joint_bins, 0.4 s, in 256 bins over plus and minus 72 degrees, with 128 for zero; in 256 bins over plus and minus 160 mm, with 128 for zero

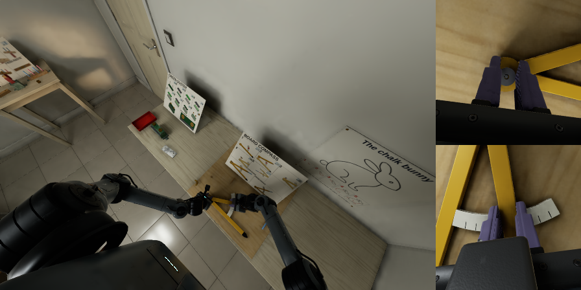R joints 33 8 -78 48 -49 -14 -7, 332 20 34, -19 38 -91, 90 45 0, 21. L joints -1 35 -72 92 23 -50 -123, 269 157 52, 42 0 -91, 1 -100 0, 21. Torso joints 678. Base. Camera 210 39 1011, 36 28 -89, 61 -79 0

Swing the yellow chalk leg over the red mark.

128 128 128 128 128 128 128 4 128 127 128 125 127 130 129 47 128 128 128 128
